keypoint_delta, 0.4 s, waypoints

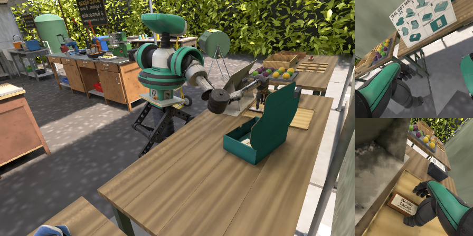R 477 570 1188, -5 100 3, 64 1 77, 71, tips 15 4 125, 21 90 126, 4 90 125, -13 91 122, -27 91 109. L 30 475 1722, -1 100 -1, -93 0 36, 62, tips 15 -9 124, 21 -85 125, 4 -85 125, -13 -86 122, -27 -88 109. Base. Camera 618, -4 46 89, 100 9 0

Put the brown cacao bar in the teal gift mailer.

R500526500497500496503500503i500501500m500499500r500499500l500502499 L500500499496500502504500499t500500500i500500500m500500500r500500500 B500500500
